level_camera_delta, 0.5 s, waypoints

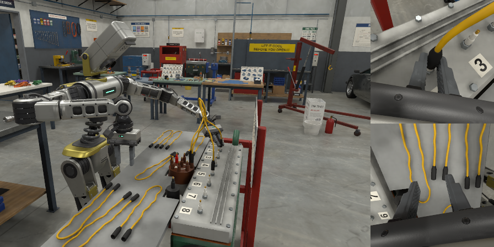R -214 414 891, 0 100 0, -99 0 17, 41. L 210 541 1415, 41 60 -69, -86 0 -51, 16. Base. Camera 610, 0 28 96, 100 -2 0

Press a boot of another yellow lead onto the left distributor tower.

R499500500500500500500 L499496502500500500511 B500500500
